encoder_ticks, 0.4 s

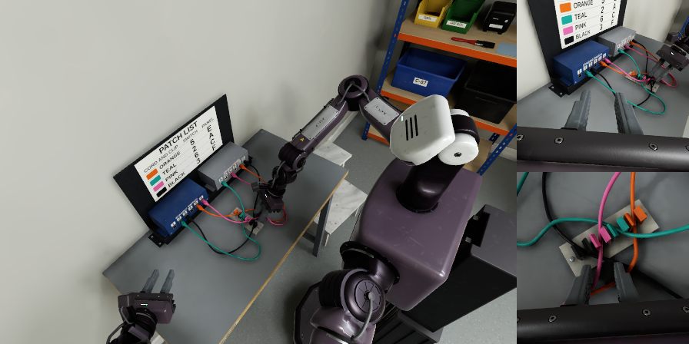R joints 98 28 -119 107 -34 -8 -77, 477 27 25, 24 45 -86, 89 -46 0, 28. L joints 118 102 -112 95 -50 50 -130, 483 414 231, 52 -76 -38, -82 -57 0, 31. Torso joints 727. Base. Camera 83 458 965, 43 -49 -76, -79 -61 -6
3165,2366,694,3269,1659,1956,1169,28,3388,3203,770,3130,1477,2618,568,31,727,0,0,2048

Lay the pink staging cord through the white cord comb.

3232,2369,730,3311,1564,1975,1290,28,3388,3203,768,3130,1480,2618,567,31,729,0,0,2048
